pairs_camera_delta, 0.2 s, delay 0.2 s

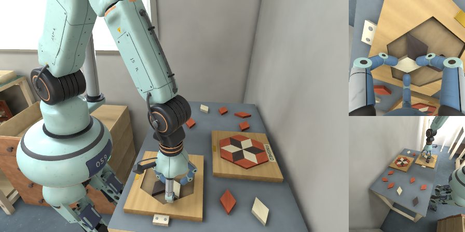R -4 207 583, 3 84 55, 13 -55 83, 43, tips 0 -29 133, 26 14 132, -27 15 133. Base. Camera 509, -2 -85 -53

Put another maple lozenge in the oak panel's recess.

position x=+0 y=-4 z=-3 grip=+3 thumb thumb_x=+0 thumb_y=-3 thumb_z=+0 index index_x=+2 index_y=+2 index_z=+0 middle middle_x=-1 middle_y=+1 middle_z=+0 | base forward=+0 left=+0 turn_left=+0.0
